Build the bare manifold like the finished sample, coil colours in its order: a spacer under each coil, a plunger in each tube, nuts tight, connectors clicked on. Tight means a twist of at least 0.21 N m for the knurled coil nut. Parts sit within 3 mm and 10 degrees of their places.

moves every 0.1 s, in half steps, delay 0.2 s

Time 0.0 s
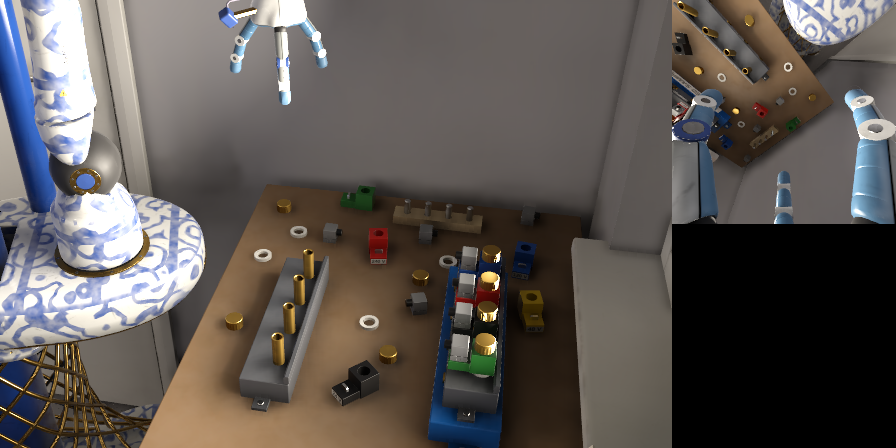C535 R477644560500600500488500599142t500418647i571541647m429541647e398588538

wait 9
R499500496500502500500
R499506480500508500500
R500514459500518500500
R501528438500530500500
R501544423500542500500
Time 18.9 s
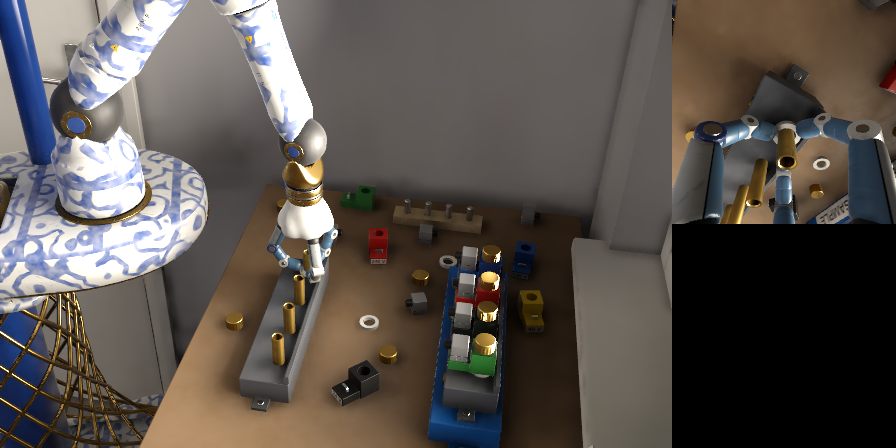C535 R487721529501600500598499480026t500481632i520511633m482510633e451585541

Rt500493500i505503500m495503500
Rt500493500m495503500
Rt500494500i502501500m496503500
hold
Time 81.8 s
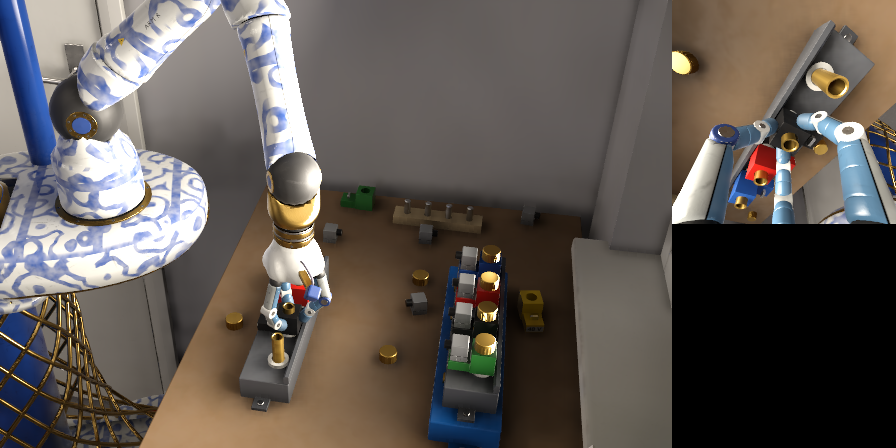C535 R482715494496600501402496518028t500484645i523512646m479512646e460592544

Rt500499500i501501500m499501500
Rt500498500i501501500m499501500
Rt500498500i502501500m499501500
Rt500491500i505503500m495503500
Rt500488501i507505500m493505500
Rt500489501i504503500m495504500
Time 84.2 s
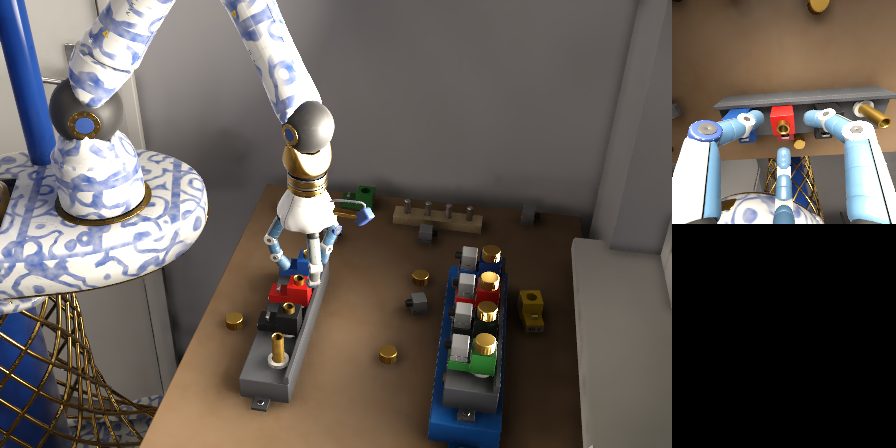C535 R488704512497600500435498424053t500466646i530517646m470517646e448582548

R521502565503420497500
R521502567503418497500
R519502567504418499500
R521504567502420500500
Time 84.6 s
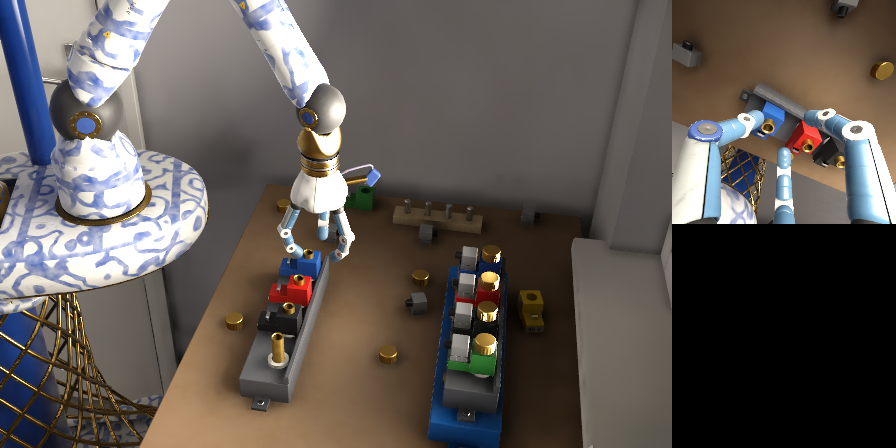C535 R492704526498600500490500400053t500466646i530517646m470517646e445581550

R522504569501422498500
R522504571503422497500
R522506571504420499500
R522508571502420500500
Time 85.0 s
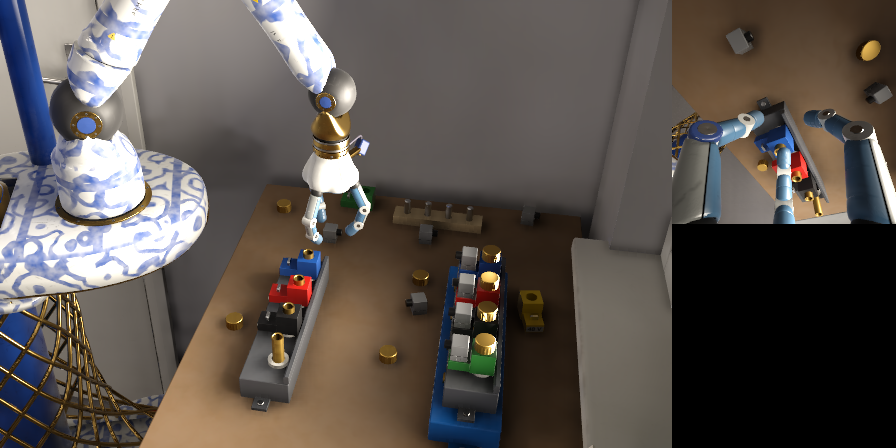C535 R497705541498600500548501412053t500466646i530517646m470517646e445581552

R522508571502422500500
R523508573501424498500
R525510572501424498500
R523510575501424498500
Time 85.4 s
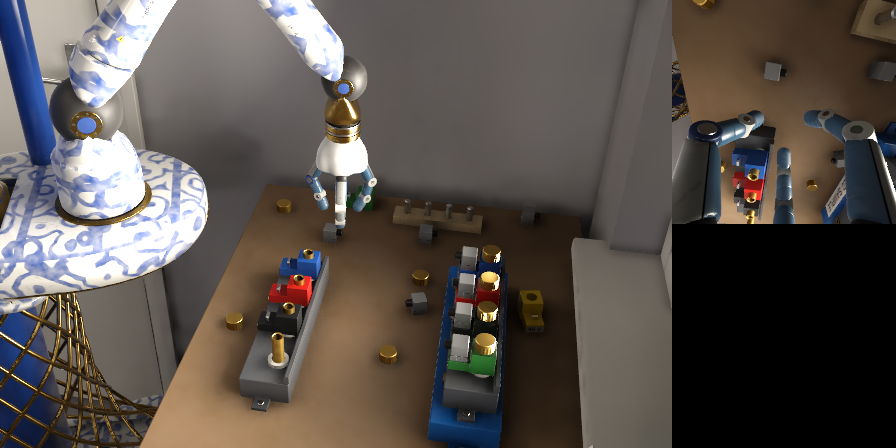C535 R502707556498600500589502454053t500466646i530517646m470517646e448583555

R524512576502424500500
R524514578502426500500
R526514578501428498500
R524514578501428498500
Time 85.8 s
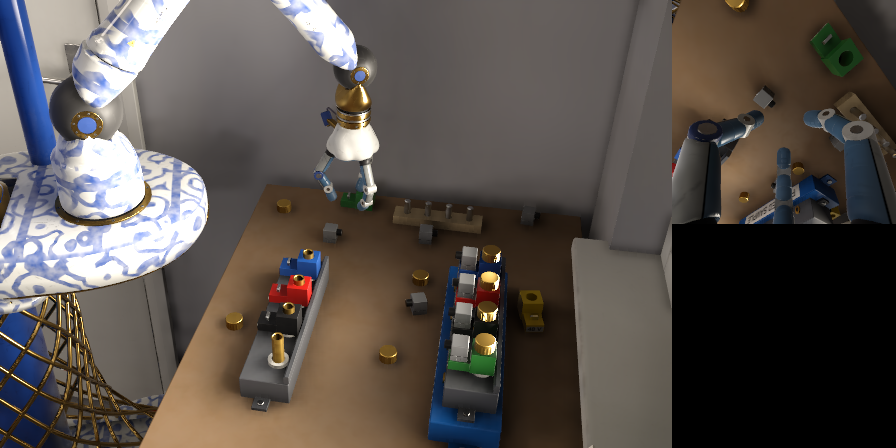C535 R507709572499600500600501509053t500466646i530517646m470517646e452587558

R524518578502432500500
R524520578502440500500
R520518563501454498500
R514514546501470498500
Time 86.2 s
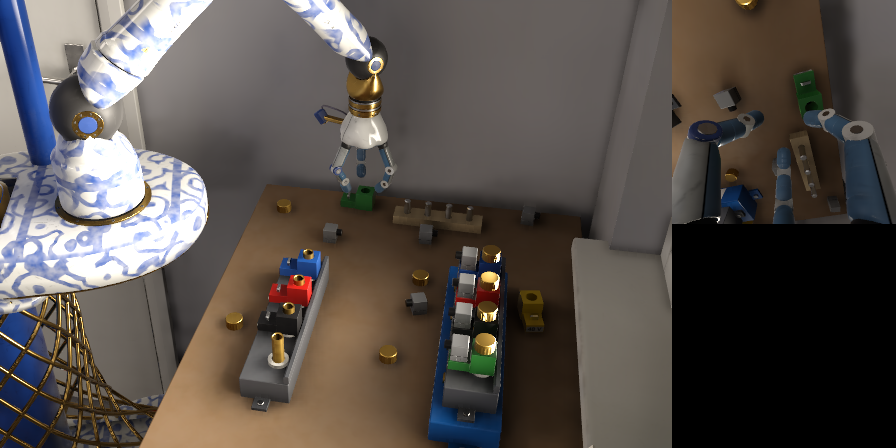C535 R512713589499600500582501557053t500466646i530517646m470517646e458593563

R508508523501486498500
R502502508
hold
R500498498500500500500
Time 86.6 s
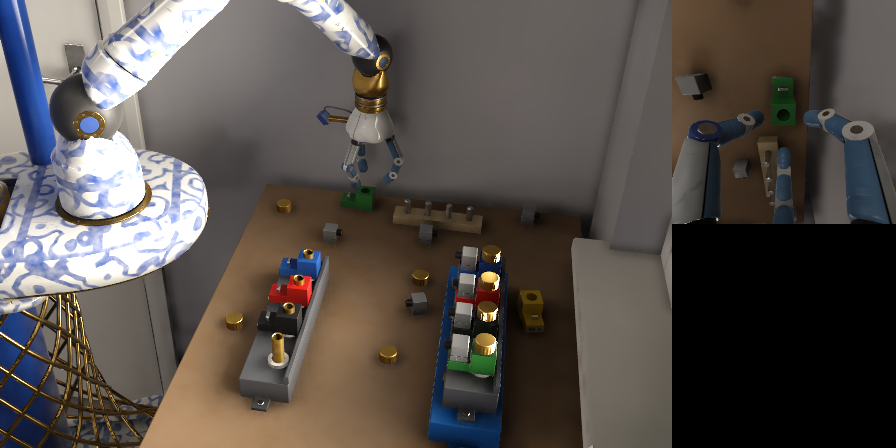C535 R515716597500600500570500572053t500466646i530517646m470517646e462599567

R500500500
hold
hold
hold
R500512498
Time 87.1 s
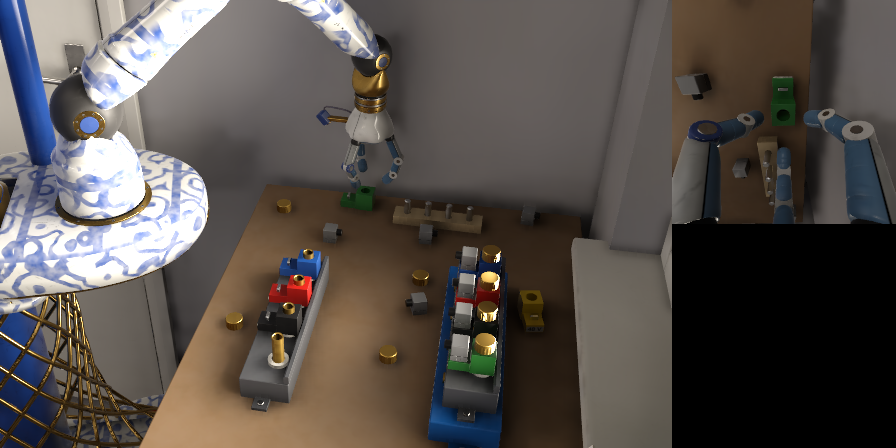C535 R515716597500600500570500572053t500466646i530517646m470517646e462598567

R498528499500498500500
R498538500
R498540500
R500532500
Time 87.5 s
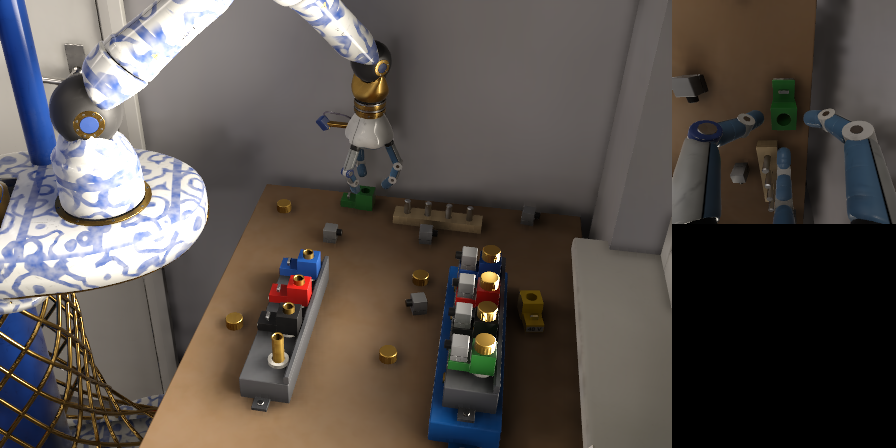C535 R515720597500600500569500572053t500466646i530517646m470517646e463600567

R500522498
R500510500
hold
hold
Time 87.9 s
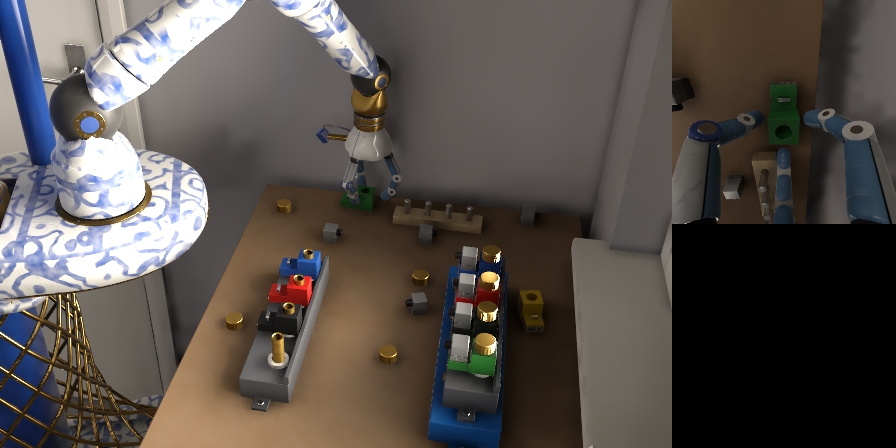C535 R515726597500600500569500572053t500466646i530517646m470517646e466604568

hold
Rt500504500i496498500m504498500
hold
Rt500504500m504498500
Rt500504500i496498500m504498500
Rt500504500i496498500m504498500
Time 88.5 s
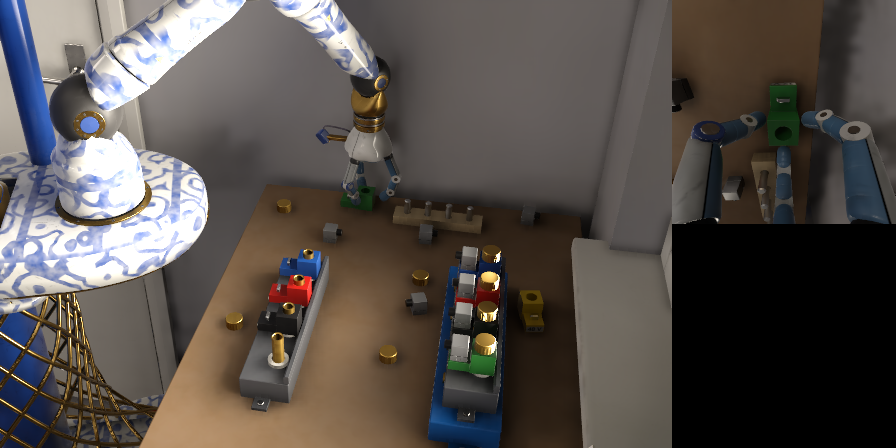C535 R515726597500600500569500572046t500469646i527515646m473516646e466604568

Rt500504500i496498500m504498500
Rt500499500i496498500m504498500
Rt500499500i501500500m504498500
Ri501500500m504497500
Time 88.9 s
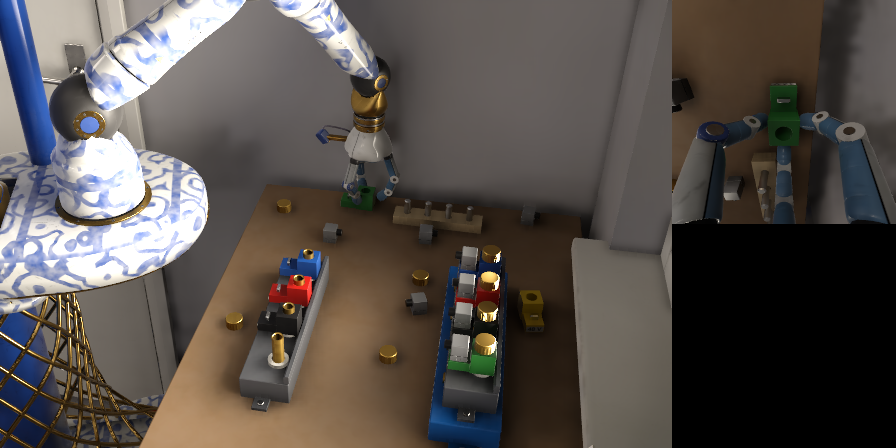C535 R514726597500600500569500572039t500472647i523514647m477514646e466604568

Rm504497500
Rm504497500
Rm504498500
Rt500502499i497498499m503499499
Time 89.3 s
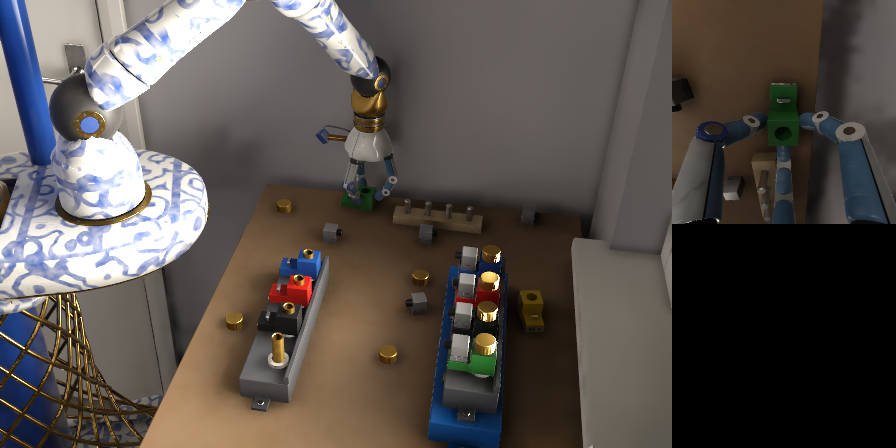C535 R515726597500600500569500572037t500471647i524514647m481511647e466604568

Rt500506498i492495497m507496496
Rt500508497i490494496m508495495
Rt500509497i489493495m509494495
R499492496t500510497i488493495m511494495
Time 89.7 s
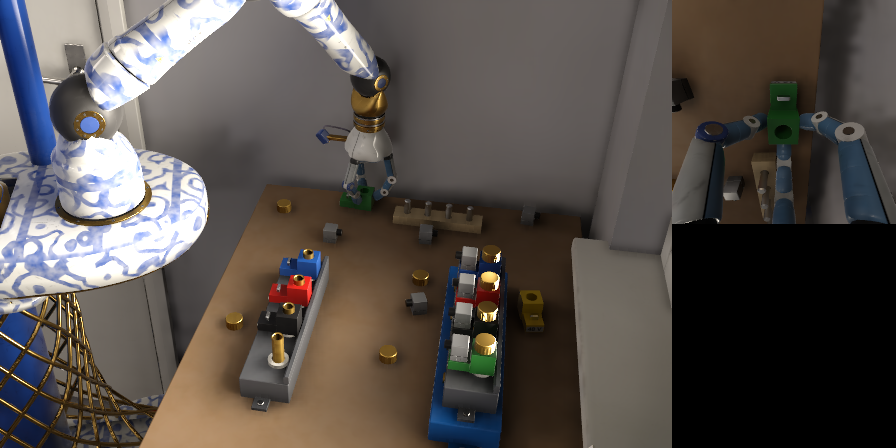C535 R515726597500600500569500572032t500472646i522513646m484509646e466604568

R498476492t500511496i487492494m512494494
R493464473500498500500
R484456446i487491494m511494494
R475454420500498502500t500512495i485490492m512493493
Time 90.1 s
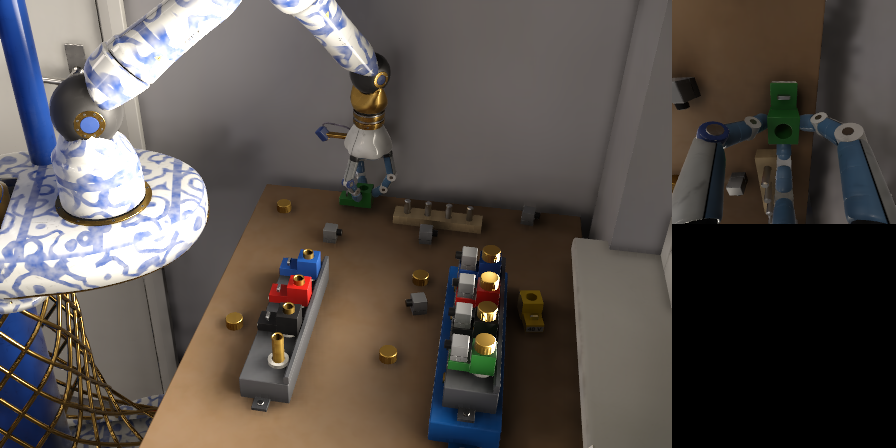C535 R514723596500600500569500572030t500473646i521513646m486508645e465602568

R471454402t500514495i483488491m514491492
R469458394501498504500t500515494i482488490m515491491
R468458391i482488491
R467460389499498502500
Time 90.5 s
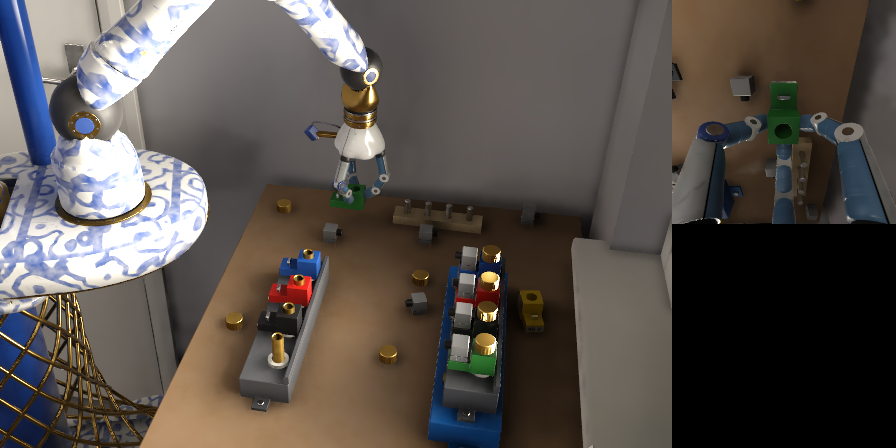C535 R509714578500600501568500573029t500474646i521513645m486508645e459592557

R467464389499498502500m514492492
R469466388499498502500
R469468388499498504500
R467470389
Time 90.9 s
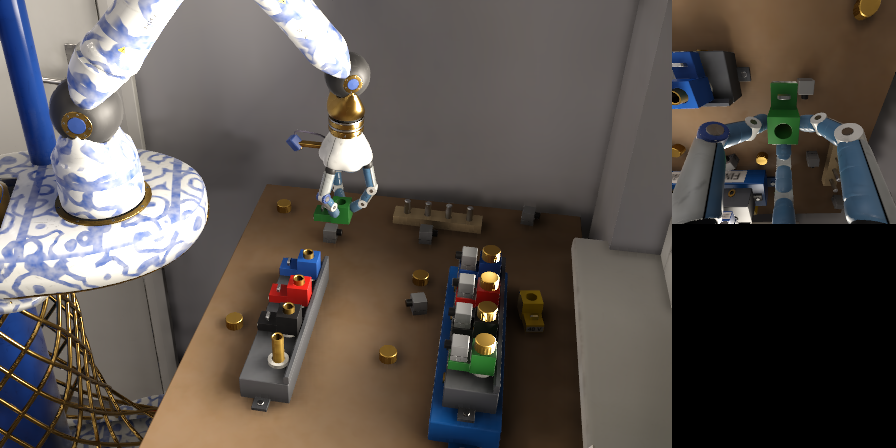C535 R502706555499600501567500574029t500474646i521513645m486508645e450583545

R467474389499498502500i483487491
R467476389
R467478387499498502500
R467482387
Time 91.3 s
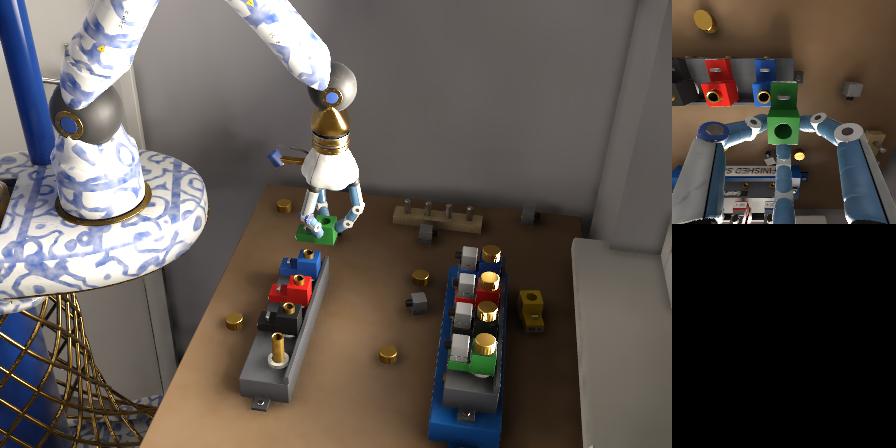C535 R495700531497600501566501575029t500474646i521513645m486508645e441579535

R469486386500498502500
R466492385
R466498385499500502500
R467506389499498502500
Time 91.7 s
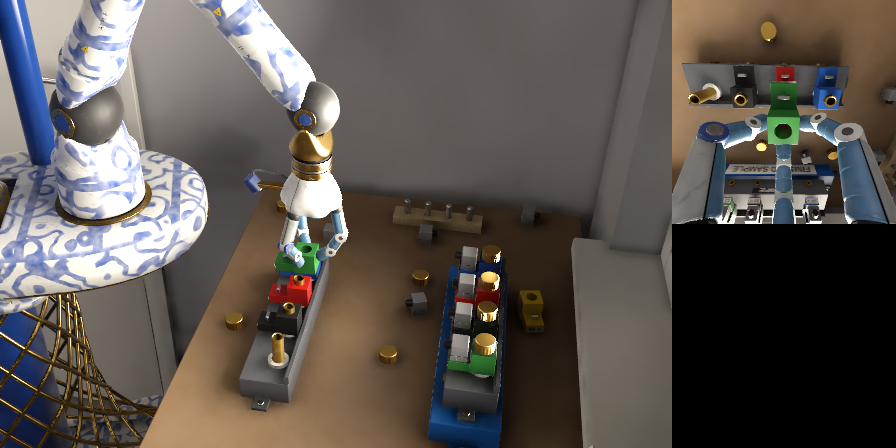C535 R488696507496600502565501576029t500474646i521513645m486508645e435577527

R469514394
R475518411i484486491m514493493
R481520435
R488514462
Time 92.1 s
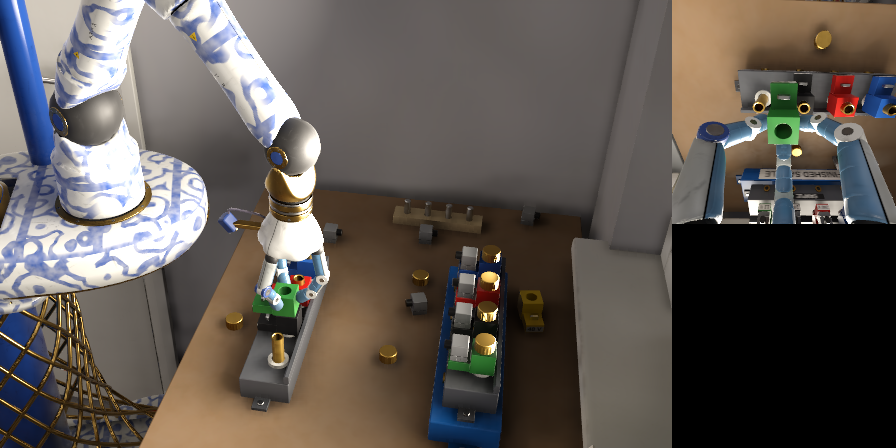C535 R481698484495600502564502577029t500474646i521513645m486508645e434579517

R496506485498500500500
hold
hold
hold
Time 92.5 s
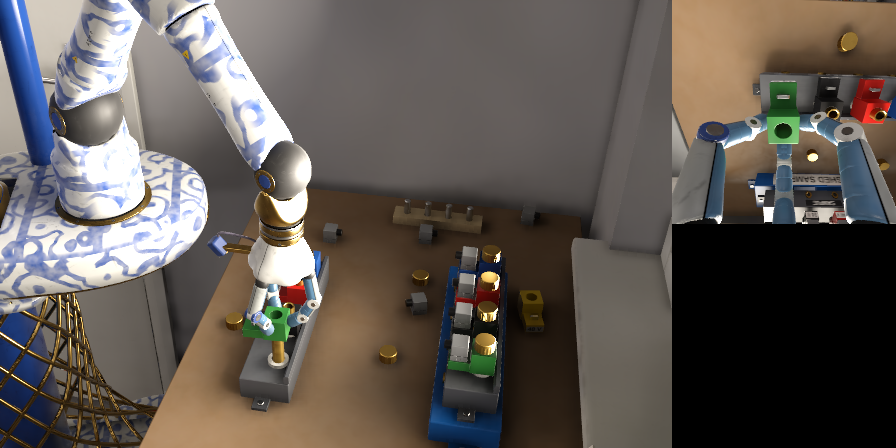C535 R479701476495600501564502577029t500474646i521512646m487508645e435582512

hold
R500502502499500502500
R501506504499502504500
R500510502i483486490m512493493
R500510500
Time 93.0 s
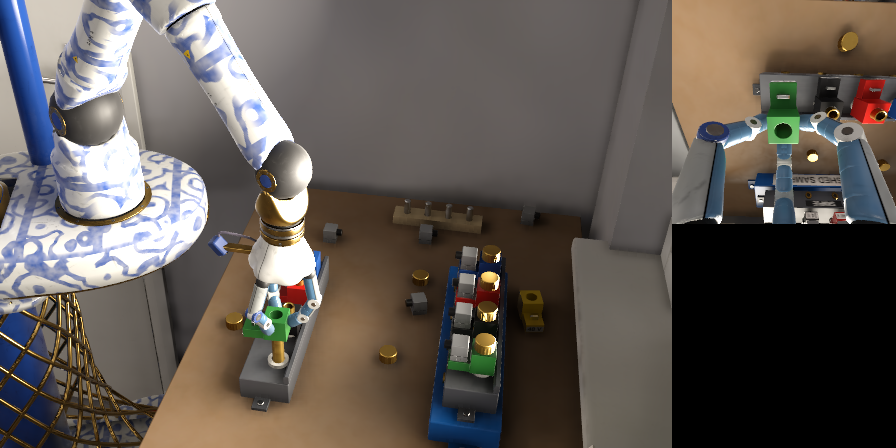C535 R479701477494600501564503577029t500474646i521512646m487508645e435582512

R500510500
R500510502
R500508500
hold
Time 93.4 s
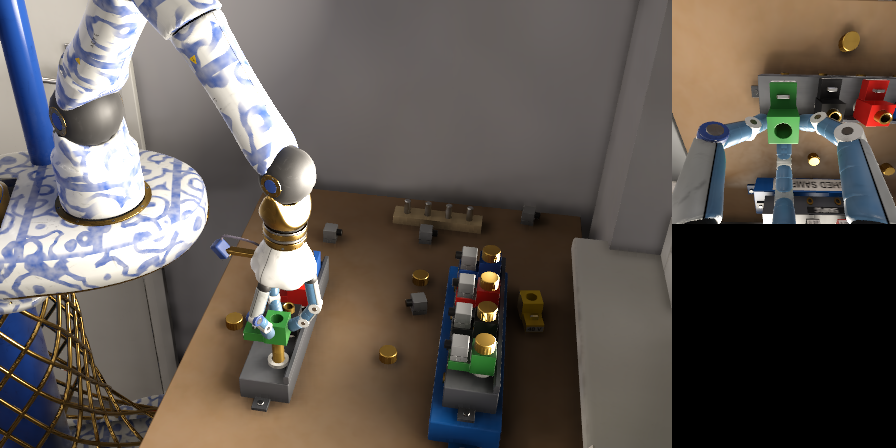C535 R479704477493600501564504576028t500473646i521512645m487508644e437583512

R500500500
hold
Rt500516493m511493494
hold
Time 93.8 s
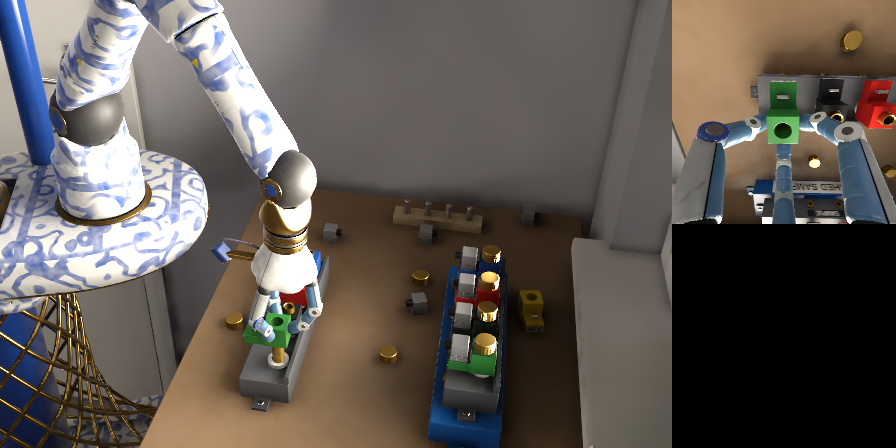C535 R479705477493600501564504576029t500473646i521512645m487508644e437584511

R500506500
R500520500
R500532500
R500536500
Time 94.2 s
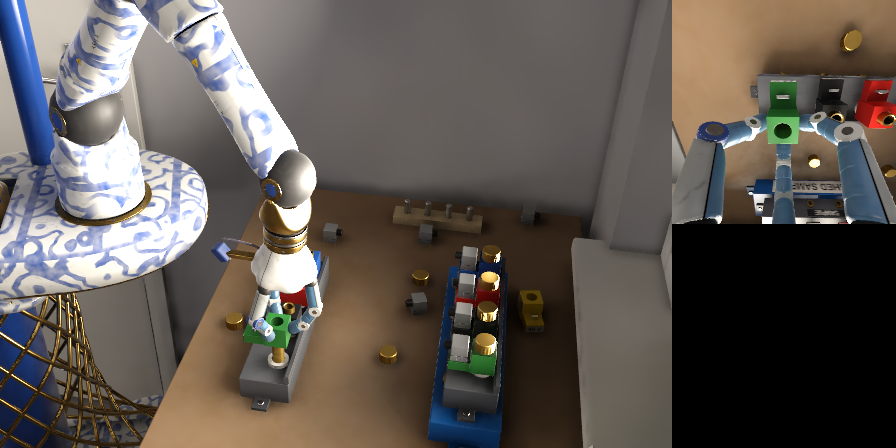C535 R479705477493600501564504576029t500473646i521512645m486507645e437584511

R500534500
R500526500
R500516500
R500506500
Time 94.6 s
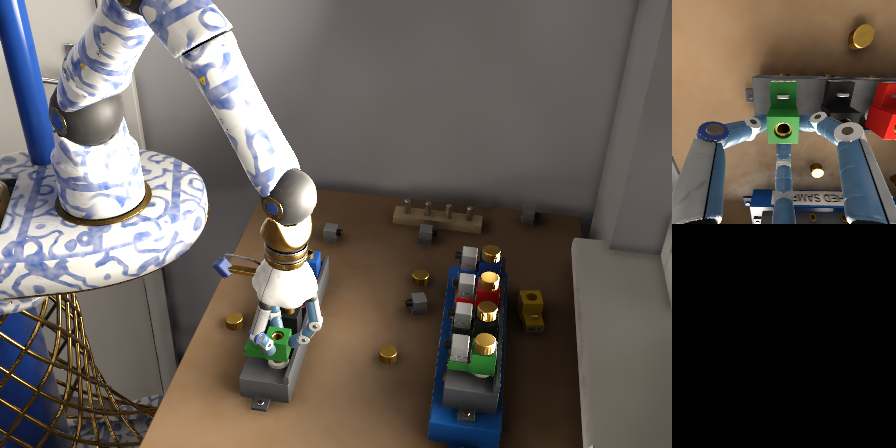C535 R479712477493600501564504576029t500473646i521512645m486507645e441587508

hold
hold
Rt500509497i492492496m506497498
R500500500t500501500i499500500m501500500
Rt500499500i501500500m499500500
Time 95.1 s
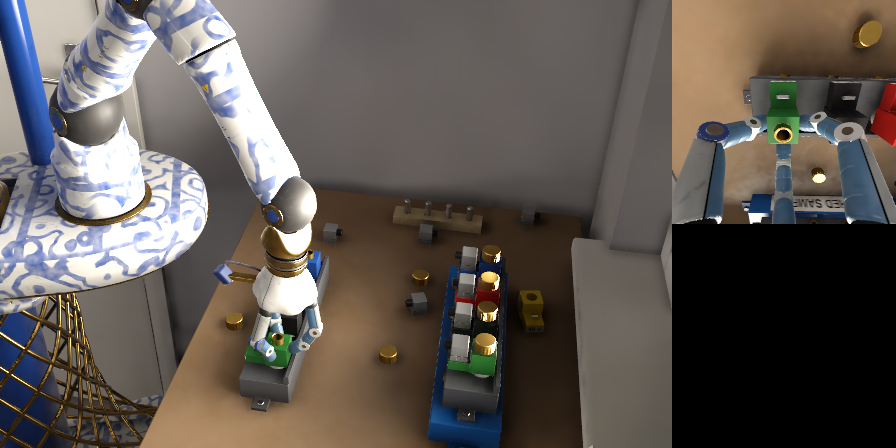C535 R479715477493600501564504576029t500473646i521512645m486507645e442588508

Rt500498500i501500500m498500500
Rt500498500i501500500m498501500
Rt500498500i502501500m497501500
Rt500495500i505503500m491505501
Ri505503500m489507501
Rt500498500i503502500
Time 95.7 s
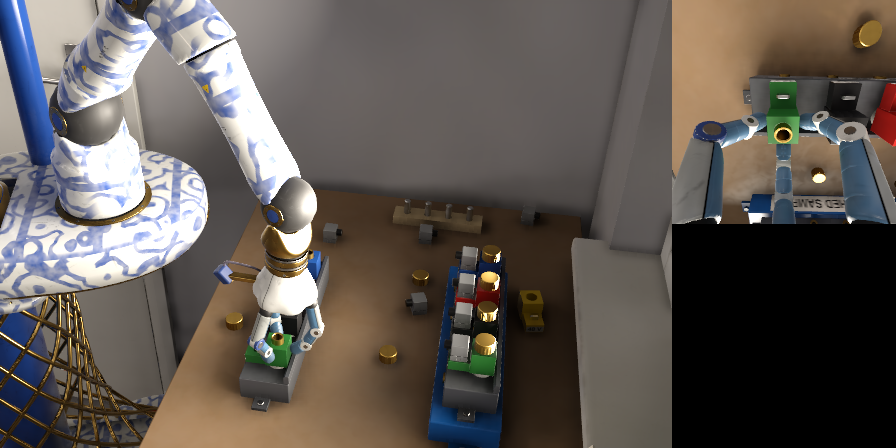C535 R479715477493600501564504576036t500470646i524514646m483509645e442588508

Rt500501501m494504501
hold
Rt500501500
Ri500500501
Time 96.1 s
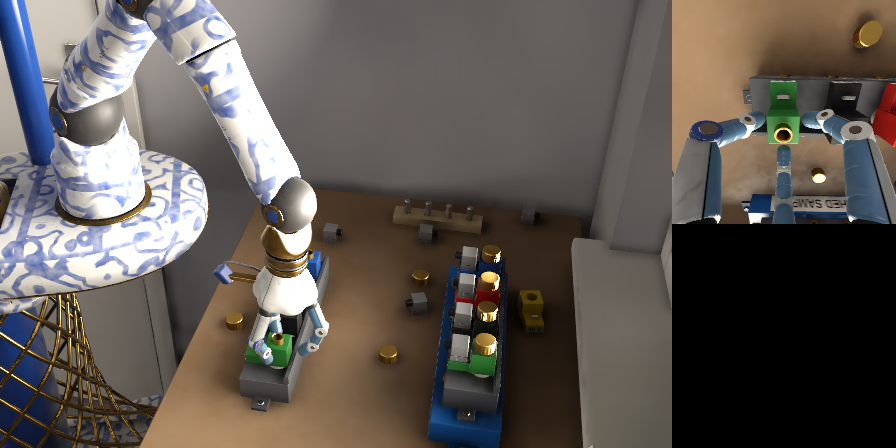C535 R479715477493600501564504576048t500467647i528516646m473516647e442588508

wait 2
R500484500
R500470500
R500464500
R500470500
R500482500
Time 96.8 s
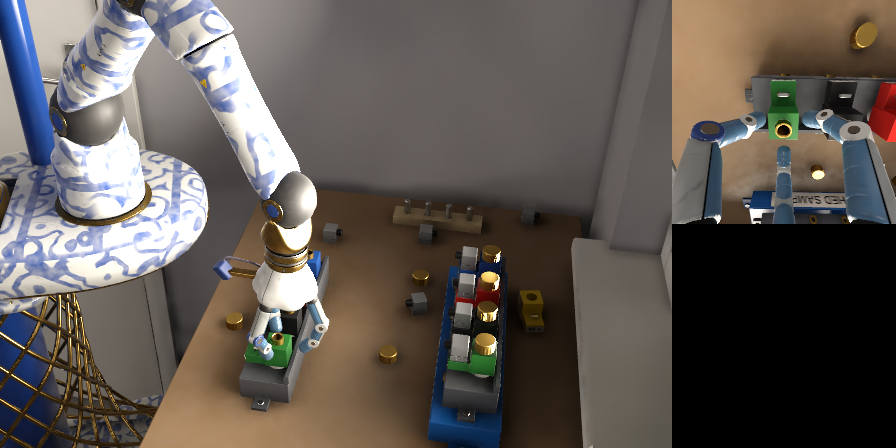C535 R479712477493600501564504576048t500468646i528516647m472516647e440587509

hold
hold
hold
R511492518500504500500t500505500i494497500m505497500
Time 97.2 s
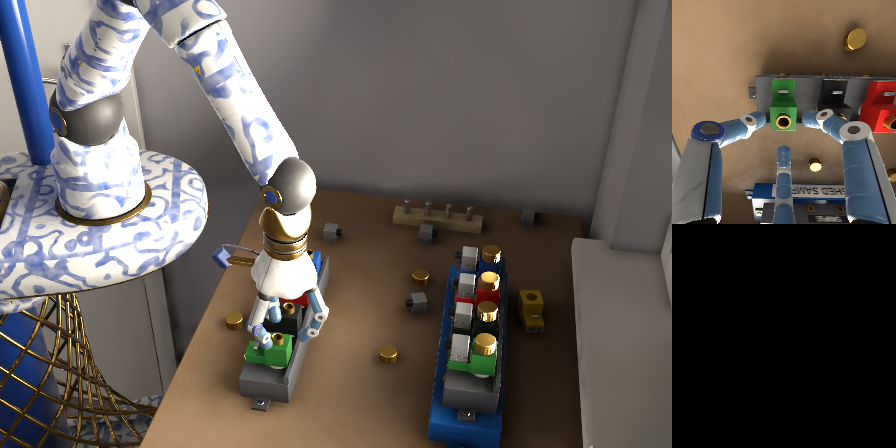C535 R479707477493600501564504576048t500468646i528516647m472516647e438585510

R523486540500510498500t500511500i490494500m510494500
R540486566500516498500t500512500i490494500
R553488585500518498500t500504499i494496498m506497498
R558492599500518498500t500501500i498499499m502499499
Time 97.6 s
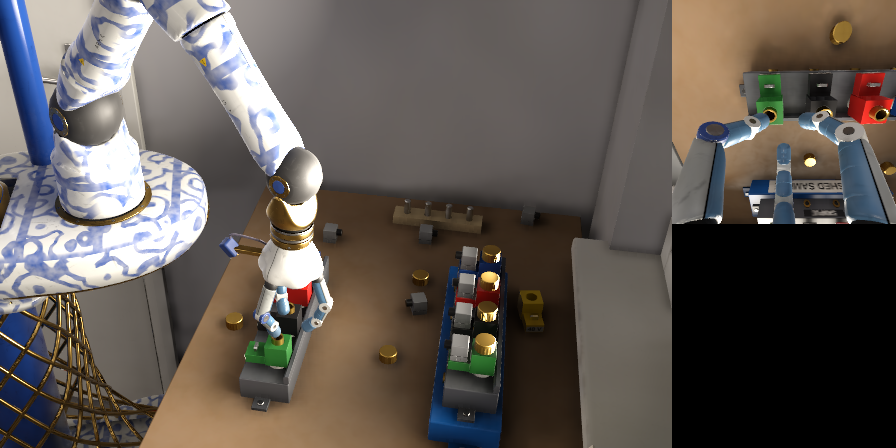C535 R482706483494600501568504573035t500475647i522513647m478513647e439584513

R559494602500516498500t500502500i497498499m503498499
R562498604500516498500t500509497i490494496m510494496
R563500601500516498500t500502501i499500501m501500501
R561500602500516498500t500504498i495497498m505497498
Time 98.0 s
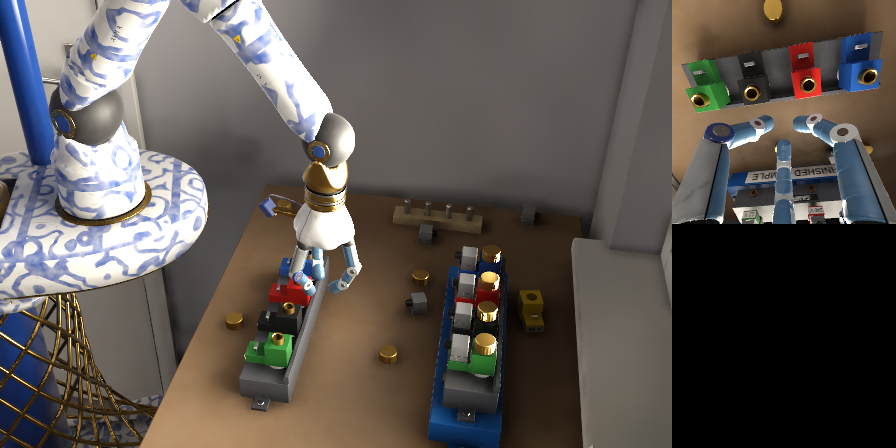C535 R495704503495600500577504564025t500479646i517510646m483510646e443583522

R559502602500516498500t500497502i505503503m495503503
R561502602501516496500
R564504603501514496500i504502502
R561506602501514498500
